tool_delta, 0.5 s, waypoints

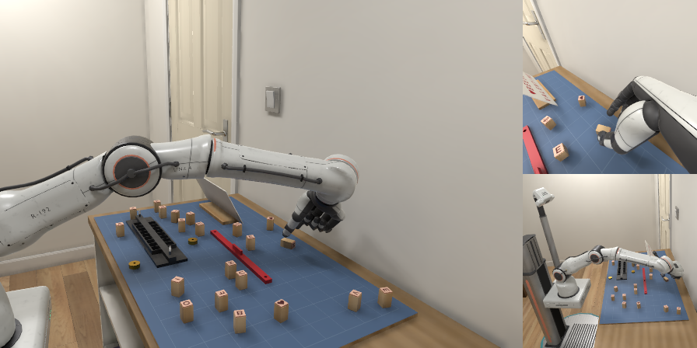R 104 416 1005, -48 82 32, 55 0 83, 24, tips 21 35 177, 21 98 178, 9 62 106, -14 57 94, -30 55 85. Base. Camera 489, 1 26 97, 100 -3 0

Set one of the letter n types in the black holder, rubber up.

R500501505500501500499t500500500i500500500m500500500r500500500l500500500 B500500500
